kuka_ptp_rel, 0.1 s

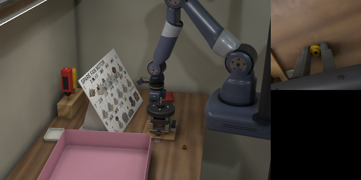R joints 5 55 105 0 20 -14, 425 -33 14, 0 0 -100, 14 -99 0, 21. Torso joints 572. Base. Camera -75 1651 912, 31 -86 -41, -94 -34 0

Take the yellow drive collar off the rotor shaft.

PTP_REL {A1 0.00, A2 0.00, A3 -0.04, A4 -0.05, A5 0.08, A6 0.05}
GRIP(33.8)
